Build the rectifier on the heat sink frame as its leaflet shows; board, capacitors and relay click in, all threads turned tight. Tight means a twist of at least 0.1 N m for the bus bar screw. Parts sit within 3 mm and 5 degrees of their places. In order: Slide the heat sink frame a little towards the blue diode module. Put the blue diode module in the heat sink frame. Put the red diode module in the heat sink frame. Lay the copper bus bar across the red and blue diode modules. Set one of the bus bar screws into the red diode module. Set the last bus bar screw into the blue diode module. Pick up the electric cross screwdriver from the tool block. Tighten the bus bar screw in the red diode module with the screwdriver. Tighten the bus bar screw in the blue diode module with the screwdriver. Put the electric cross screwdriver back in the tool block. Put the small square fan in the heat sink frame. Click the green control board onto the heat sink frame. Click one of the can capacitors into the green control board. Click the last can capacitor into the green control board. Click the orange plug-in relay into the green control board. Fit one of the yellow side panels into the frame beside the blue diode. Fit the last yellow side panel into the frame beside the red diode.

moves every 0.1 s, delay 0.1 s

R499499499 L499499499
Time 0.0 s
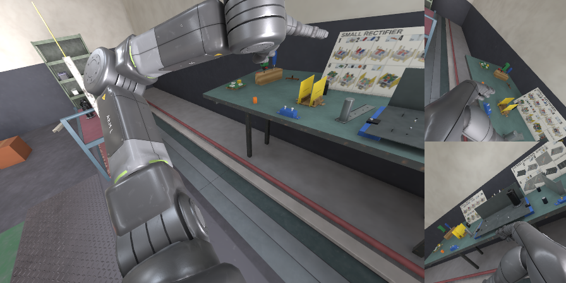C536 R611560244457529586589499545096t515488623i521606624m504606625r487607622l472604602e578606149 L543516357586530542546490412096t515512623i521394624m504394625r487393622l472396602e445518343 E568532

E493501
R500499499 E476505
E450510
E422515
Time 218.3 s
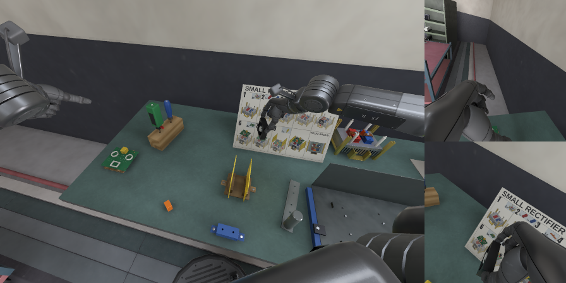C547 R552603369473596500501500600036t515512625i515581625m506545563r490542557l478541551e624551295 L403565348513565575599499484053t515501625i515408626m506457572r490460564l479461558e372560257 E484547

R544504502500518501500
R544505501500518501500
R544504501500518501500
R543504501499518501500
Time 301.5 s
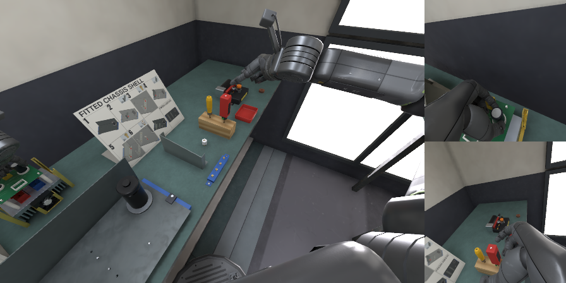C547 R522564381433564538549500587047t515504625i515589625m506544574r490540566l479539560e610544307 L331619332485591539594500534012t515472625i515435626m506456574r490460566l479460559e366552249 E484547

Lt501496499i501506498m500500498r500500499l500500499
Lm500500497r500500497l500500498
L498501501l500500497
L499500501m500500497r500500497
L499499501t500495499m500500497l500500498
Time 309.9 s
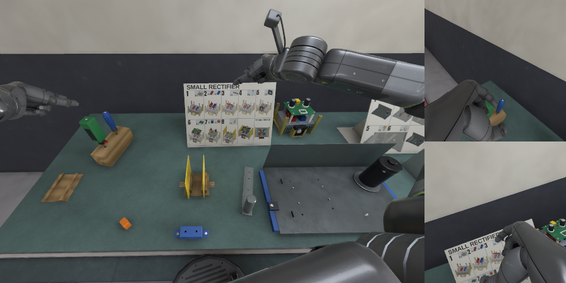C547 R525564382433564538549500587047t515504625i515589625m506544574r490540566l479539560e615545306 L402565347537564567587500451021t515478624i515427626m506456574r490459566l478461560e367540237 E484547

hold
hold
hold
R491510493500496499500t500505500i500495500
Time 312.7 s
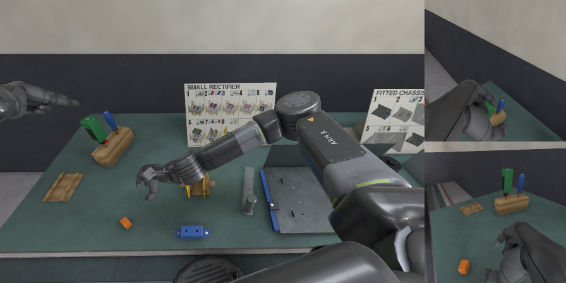C547 R441631312453580463435498576029t515516624i515577625m506544574r490540566l478539560e555567334 L403564347537564567587500451021t515478624i515427626m506456574r490459566l478461560e368540237 E484547

R469527476500487497500e459526490
R476525481500491498500e469526489
R485522487500495499500e479523490
R493513495500498500500e488515493
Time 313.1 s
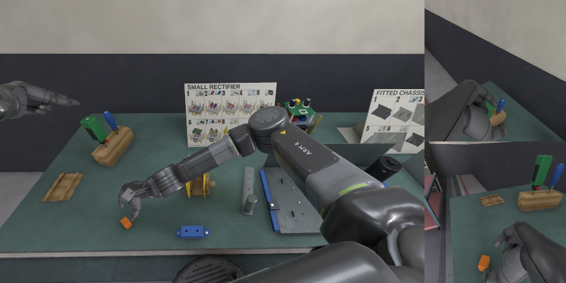C547 R430642302463582456424500564029t515516624i515577625m506544574r490540566l478539560e539576331 L403564347537564567587500451021t515478624i515427626m506456574r490459566l478461560e368540238 E484547

R499505500
hold
hold
hold
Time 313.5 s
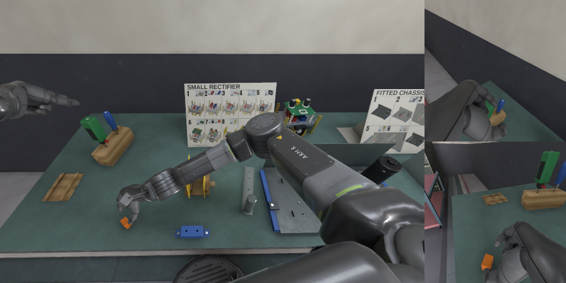C547 R429644301464582456423500564029t515516624i515577625m506544574r490540566l478539560e538580330 L403564347537564567587500451021t515478624i515427626m506456574r490459566l478461560e368540238 E484547

hold
R500501501
R500500501
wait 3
R498509499
R497517498500499500500e493518492
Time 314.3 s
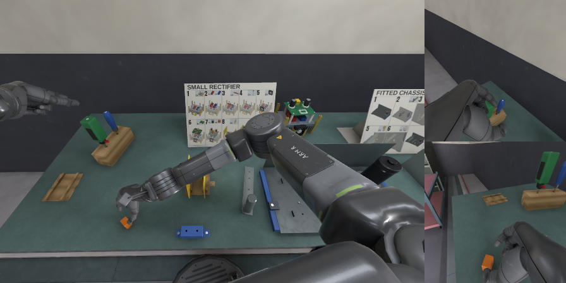C547 R428644301464582456423500564029t515516624i515577625m506544574r490540566l478539560e537580330 L403564347537564567587500451021t515478624i515427626m506456574r490459566l478461560e368540238 E484547

R497519497e495523490
R497517498
R498515498
R499513499
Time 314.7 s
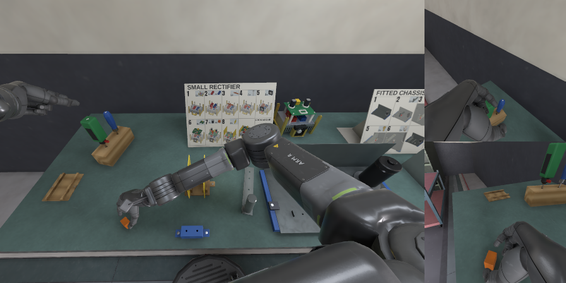C547 R427651299464582455422500563029t515516624i515577625m506544574r490540566l478539560e536587327 L403564347537564567587500451021t515478624i515427626m506456574r490459566l478461560e368540238 E484547

hold
R500503501
hold
hold
Rt500503500i500498500
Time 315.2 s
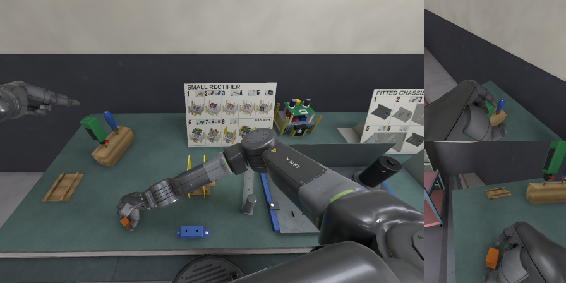C547 R426654299464582455422500563029t515516624i515577625m506544574r490540566l478539560e536590326 L403565347537564567587500451021t515478624i515427626m506456574r490459566l478461560e368540238 E484547

Rt500505500i500495500
Rt500505500
Rt500504500i500496500
Rt500504500i500496500
Rt500504500i500496500
Rt500504500i500496500
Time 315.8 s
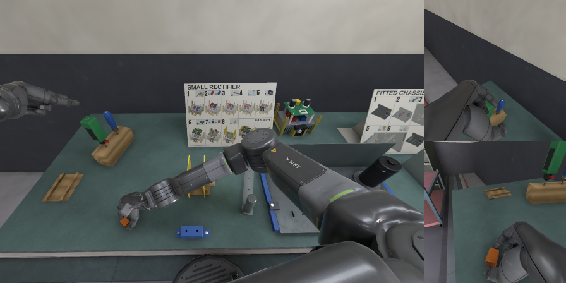C547 R426654299464582455422500563020t515522624i515571625m506544574r490540566l478539560e536590326 L403565347537564567587500451021t515478624i515427626m506456574r490459566l478461560e368540238 E484547

Rt500504500i500496500
Rt500504500i500496500
Rt500505500i500496500
Rt500503499i500497499
Rt500510497i501490497m500500498r500500498l501500498
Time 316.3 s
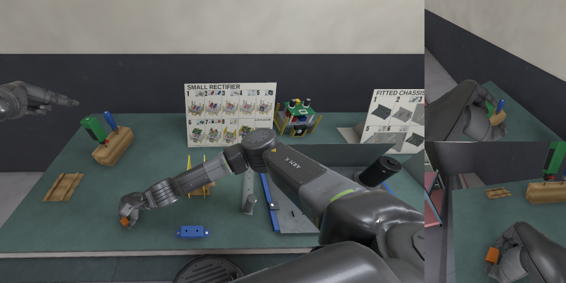C547 R426654299464582455422500563013t515527625i515567626m506544574r490540566l478539560e536590326 L403565347537564567587500451021t515478624i515427626m506456574r490459566l478461560e368540238 E484547

Rt501518494i502483494m500500497r500500497
Rt502520494i503481494m500500497r500500497l501500497
R501499501m500500497r500500497
R501486501m500500497r500500497l501500498
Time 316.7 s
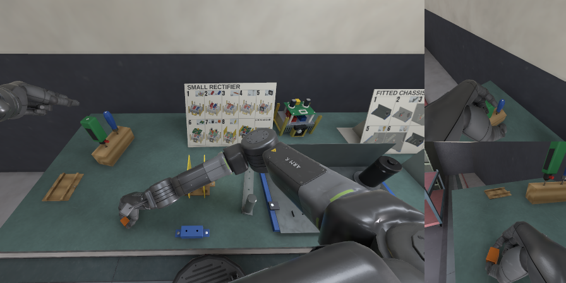C547 R426654299464582456422500563011t515528624i515566625m506544571r490540563l479539557e536590326 L403565347537564567587500451021t515478624i515427626m506456574r490459566l478461560e368540238 E484547

R500471502m500500497r500500497l500500498
R500461501m500500497r500500497l500500498
R501457501
R503456503500501500500m500500497r500501497l500501498
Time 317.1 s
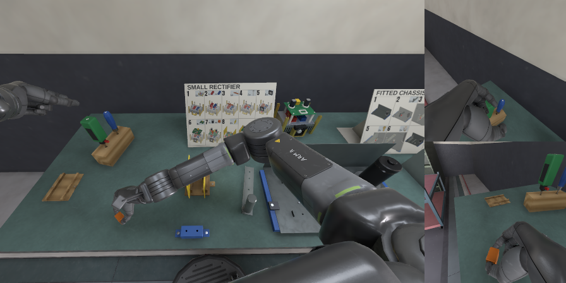C547 R426640298464582456422500563011t515528624i515566625m507544568r490540560l479540554e537583329 L403565347537564567587500451021t515478624i515427626m506456574r490459566l478461560e368540238 E484547

R507458506500502500500
R516461511499505500500m500500497l500501498
R526467516499508500500
R535478522500512500500m500501498r499501499l500501499e530487506
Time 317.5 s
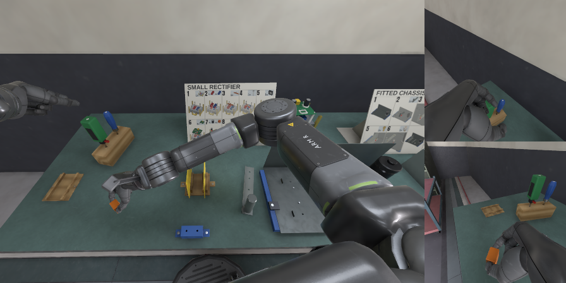C547 R431622302461582458426500568011t515528624i515566625m507544564r490541557l478541552e541571333 L403565347537564567587500451021t515478624i515427626m506456574r490459566l478461560e368540238 E484547

R542489527500514500500
R545497528499516500500
R546500529499516500500r500501499
R546501529500516500500
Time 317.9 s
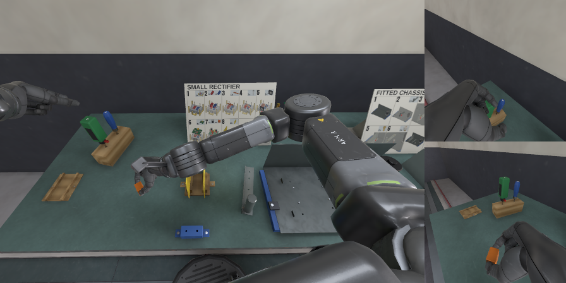C547 R449616313453582467443500582012t515528624i515566625m507545563r490542557l478542552e559568334 L403564347537564567587500451021t515478624i515427626m506456574r490459566l478461560e368540238 E484547

R545501528500516500500
R546502529500516500500
R546502529500516499500e535495490
R546501529499516499500
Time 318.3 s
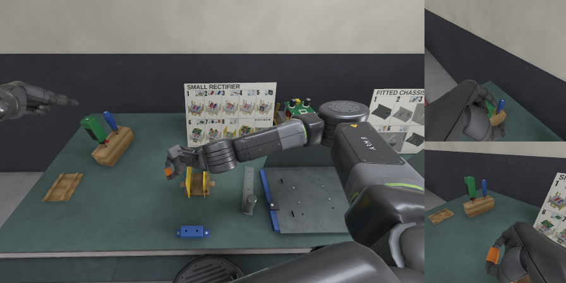C547 R468616325446582480465500594012t515528624i515566625m507545563r490542556l478542551e579570330 L403564347537564567587500451021t515478624i515427626m506456574r490459566l478461560e368540237 E484547

R545501529499516500500
R546501529500516500500
R546501528500516500500
R546501529500516500500
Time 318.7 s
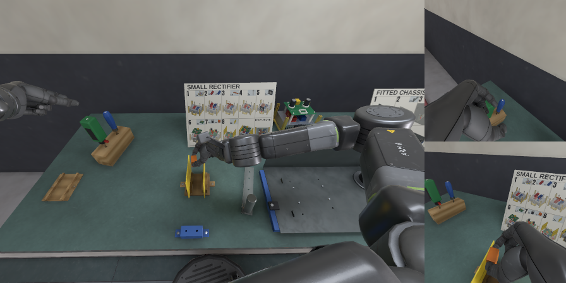C547 R488616338443582493489500599012t515528624i515566625m507545563r490542556l478542551e596568322 L403564347537564567587500451021t515478624i515427626m506456574r490459566l478461560e367540237 E484547

R545502529500516499500
R545502529500516499500e522493483
R545501529500517500500e521492483
R545501528500517500500e519493483
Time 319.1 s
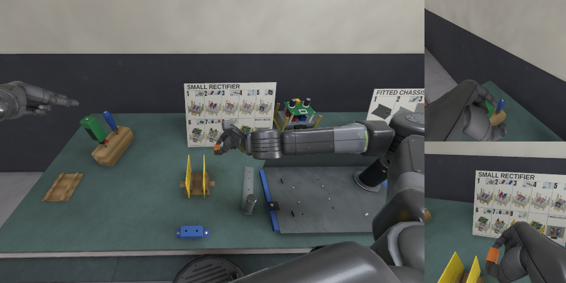C547 R508616350443582508513500599012t515528624i515566625m507545563r490542556l478542551e609566313 L402564347537564567587500451021t515478624i515427626m506456574r490459566l478461560e367540237 E484547

R545501529500516500500e515494484
R545502529500516500500e514493485
R545502529499516500500e512495486
R545501529499516500500e509496488
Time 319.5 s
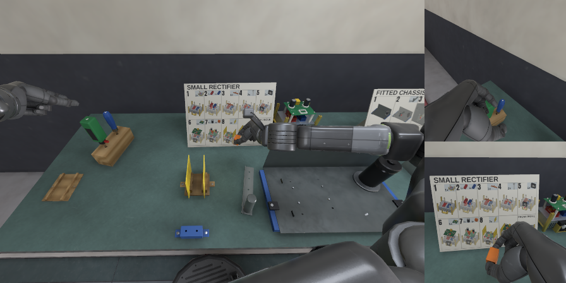C547 R527616363447582521537500593012t515528624i515566625m507545563r490542556l478542551e617563305 L402565347537564567587500451021t515478624i515427626m506456574r490459566l478461560e367540237 E484547

R545501529500517499500
R544501528500517499500
R544501529500516500500
R545501529500516500500
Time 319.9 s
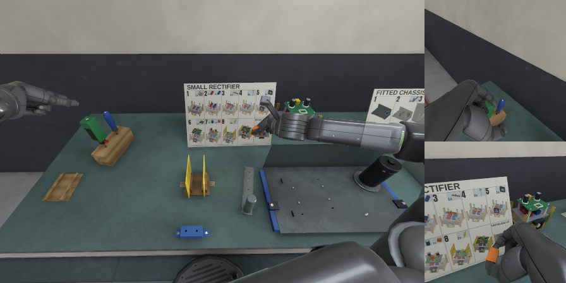C547 R547615375454582533559501581012t515528624i515566625m507545563r490542556l478542551e621562300 L402564347537564567587500451021t515478624i515427626m506456574r490459566l478461560e367540237 E484547

R545502529500516500500
R545502529500517500500
R544501529500517500500
R544501530500516499500
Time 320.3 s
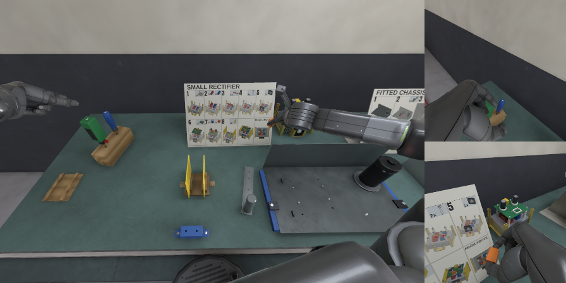C547 R567615388463582544577501564012t515528624i515566625m507545563r490542556l478542551e622562299 L402564347537564567587500451021t515478624i515427626m506456574r490459566l478461560e367540237 E484547

R544501530500516499500e496498506
R544502529500516500500e494496509
R544501529500516500500
R545501530500517500500
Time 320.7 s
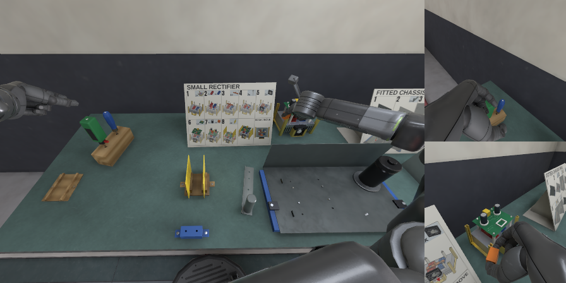C547 R586615400475582551590501543012t515528624i515566625m507545563r490542556l478542551e619561302 L402564347537564567587500451021t515478624i515427626m506456574r490459566l478461560e367540237 E484547

R543501530500517499500
R543502529500516499500
R542503528500516500500
R532509522500512500500
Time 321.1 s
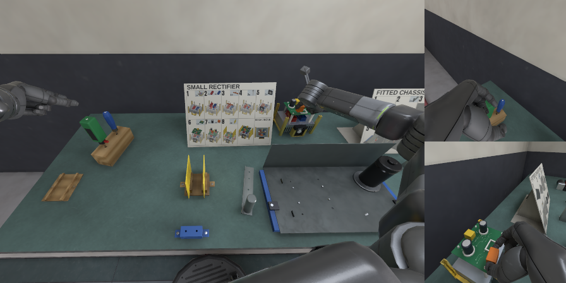C547 R606614413488582556598500520012t515528624i515566625m507545563r490542556l478542551e614562308 L402564347537564567587500451021t515478624i515427626m506456574r490459566l478461560e367540237 E484547

R520515515500508499500
R510512508
hold
hold
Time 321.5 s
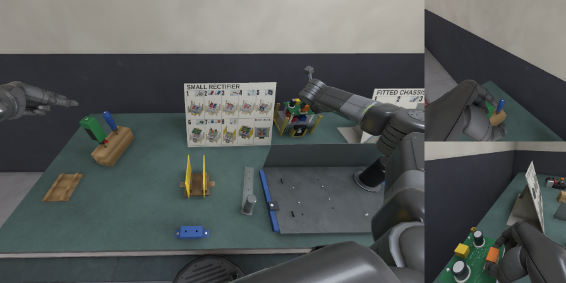C547 R613618417494582556600500510012t515528624i515566625m507545563r490542556l478542551e608565314 L402564346537564567587500451021t515478624i515427626m506456574r490459566l478461560e367540236 E484547

hold
R500503503500500501500
R500504504
R500505504
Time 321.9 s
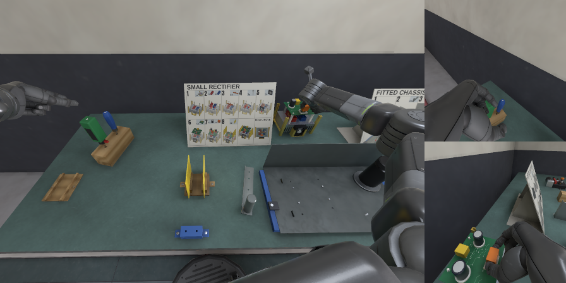C547 R613618418494582557600501510012t515528624i515566625m507545563r490542556l478542551e608565314 L402564346537564567587500451021t515478624i515427626m506456574r490459566l478461560e367540237 E484547

hold
R500505503
R500505503
R500506502
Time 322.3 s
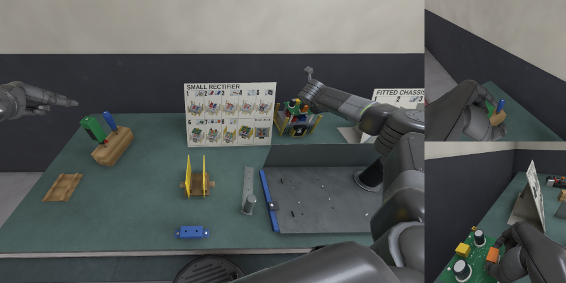C547 R613619418494582557600501510012t515528624i515566625m507545563r490542556l478542551e607565315 L402564346537564567587500451021t515478624i515427626m506456574r490459566l478461560e367540237 E484547

R501506502
R501506502
R501506502
R501505502500501501500
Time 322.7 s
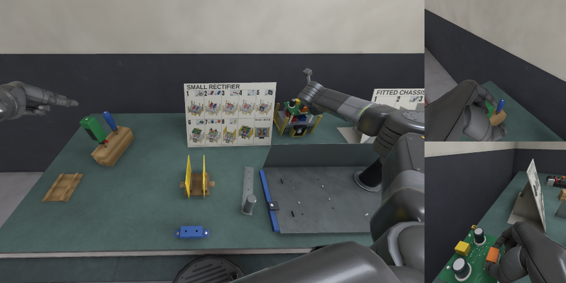C547 R613621418494582557600501510012t515528624i515566625m507545563r490542556l478542551e607566315 L402564346537564567587500451021t515478624i515427626m506456574r490459566l478461560e367540237 E484547

hold
R501503502499500500500
hold
hold
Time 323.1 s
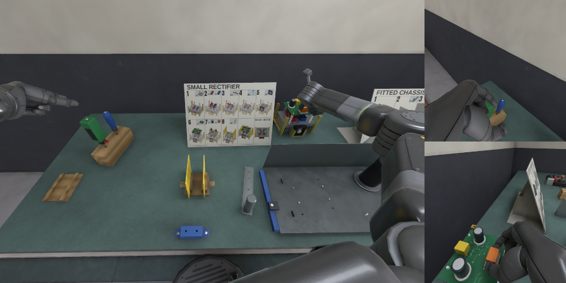C547 R613621418494582556600501509012t515528624i515566625m507545563r490542556l478542551e606566315 L402564347537564567587500451021t515478624i515427626m506456574r490459566l478461560e367540237 E484547

Rt502515496i502486496
Rt501505499i501495499
Rt500499500i500501500
Rt500499500i500501500
Rt500498500i500502500
R501503503t500498500i500502500
R501503503t500497500i500502500
Rt500497500m500500501r500500501l500500501
R501501502m500499505r500500503
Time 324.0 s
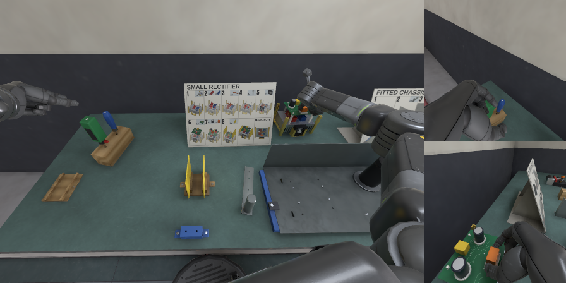C547 R613621418494582556600501509017t516525624i515569625m507545563r490542556l478542551e606566315 L402564347537564567587500451021t515478624i515427626m506456574r490459566l478461560e367540237 E484547

R501495502i500501500m500498507r500499503l501497503
R501489502m500499507r500498507l500499503
R501488502m500500506
R499491502i500501500r500500504l500500502
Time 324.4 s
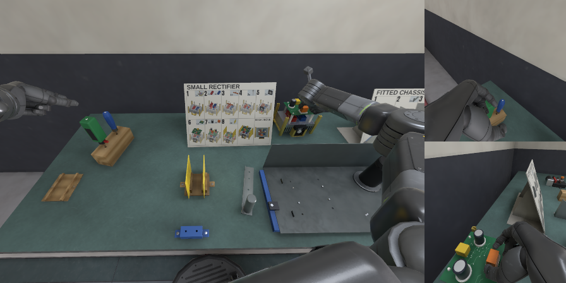C547 R613618418494582556600501509019t515523624i515570625m507543570r490541560l478540554e607565315 L402564346537564567587500451021t515478624i515427626m506456574r490459566l478461560e367540237 E484547

R490496501r500500502
R482500500m500500501r500500502l500500502
R486504501l501500502
R496507502
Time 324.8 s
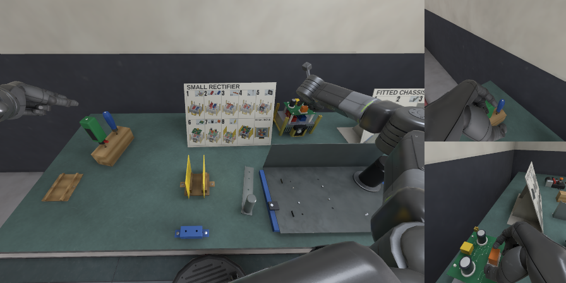C547 R608615418494582556600501509020t515523624i515572625m507543573r490540565l478540556e607564315 L402564346537564567587500451021t515478624i515427626m506456574r490459566l478461560e367540237 E484547

R501510502l500500502
R501512502l500500501
R500515502l500500501
R500519502i499501501
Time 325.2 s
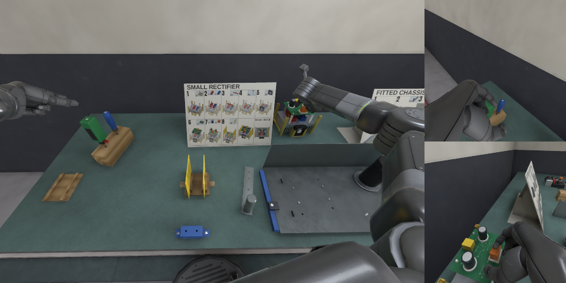C547 R608616418494582557600501509019t515523624i516570625m507543574r490540566l478540559e607565316 L402564347537564567587500451021t515478624i515427626m506456574r490459566l478461560e367540237 E484547

R500522503i498501501
R500524503l501499501
R500524503i497502501
hold
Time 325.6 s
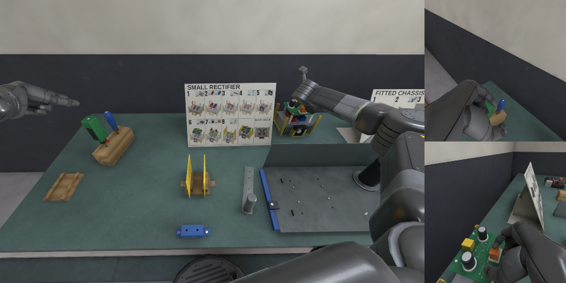C547 R609617419496581558600499509019t515523624i517570625m507543574r490540566l479539559e607566317 L403564347537564567587500451021t515478624i515427626m506456574r490459566l478461560e368540239 E484547

Ri496503502
Ri496504502
R499522504497499503500i495505502
R499512504
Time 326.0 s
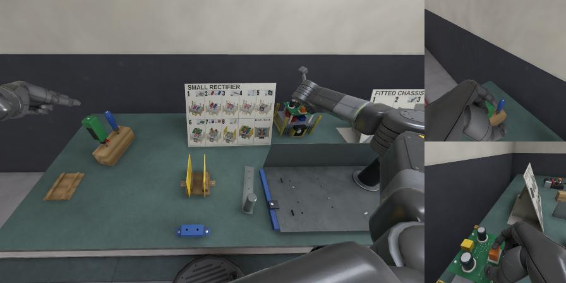C547 R609617419496581559600498509018t515523624i517569625m507543574r490540566l479539560e607566318 L403564348537564567587500451021t515478624i515427626m506456574r490459566l478461560e368540240 E484547

R499502503i494506501
R501499503
R503498502
R507497501i497503499
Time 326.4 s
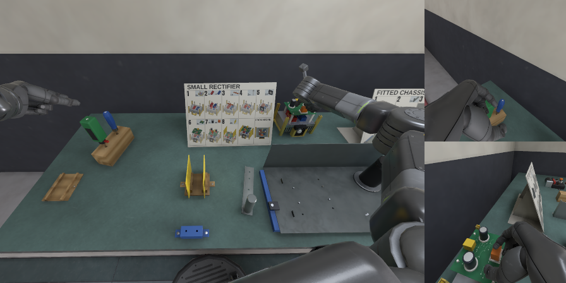C547 R608616418494582556600500509020t515523624i514573627m507543574r490540566l479539560e606565315 L403565347537564567587500451021t515478624i515427626m506456574r490459566l478461560e367540238 E484547

R512498501i499500499
R514501502501500500500i501497499
R513504503
R508509504
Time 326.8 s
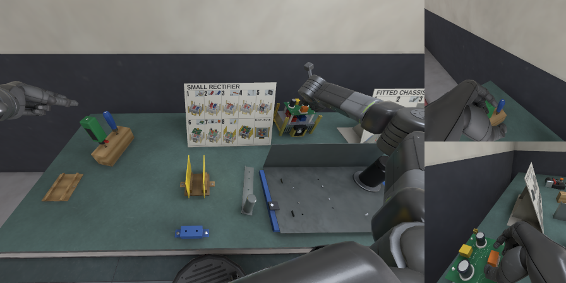C547 R612615418494582557600501509020t515523624i514573626m507543574r490540566l479539560e608564314 L402564346537564567587500451021t515478624i515427626m506456574r490459566l478461560e367540237 E484547

R503515503i501499500
R501517502
R501516502
R501510502
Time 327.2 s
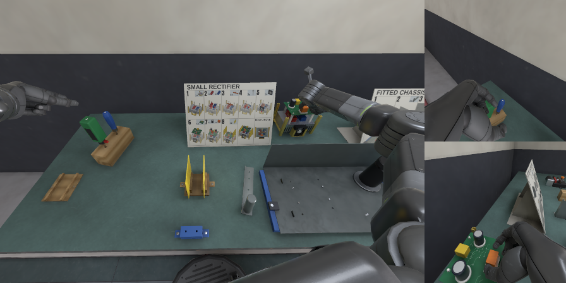C547 R613620418494582557600501509020t516523624i515572626m507543574r490540566l479539560e607566314 L402564346537564567587500451021t515478624i515427626m506456574r490459566l478461560e367540237 E484547

hold
R501503502
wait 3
R501503503
hold
hold
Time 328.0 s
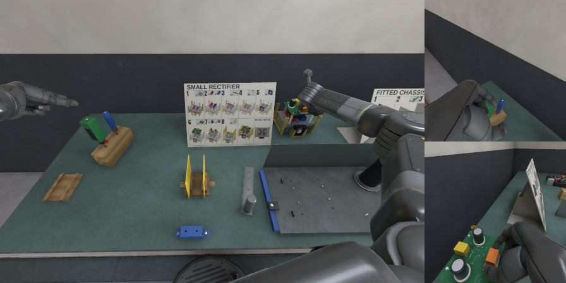C547 R613621418494582557600501509020t515523624i515572626m507543574r490540566l479539560e607567315 L402564346537564567587500451021t515478624i515427626m506456574r490459566l478461560e367540237 E484547

R501503502
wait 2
Rt500504500i500494500
hold
Rt500504500i500494500
Rt499499500i500493500
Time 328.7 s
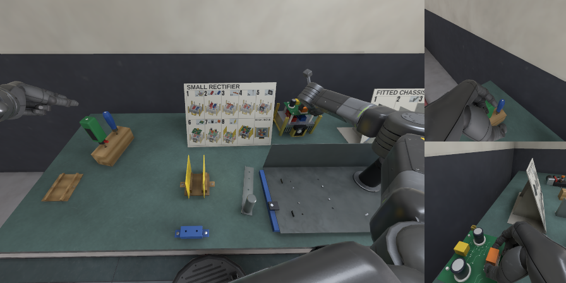C547 R613621418494582557600501509016t516525624i515568626m507543574r490540566l479539560e606567315 L402564346537564567587500451021t515478624i515427626m506456574r490459566l478461560e367540237 E484547

Rt499500500i500498499
Rt500505499i501495498m500500499r500500499l500500499
Rm500500497r500500497l500500498
R500501503t500506499i500495499l500500497
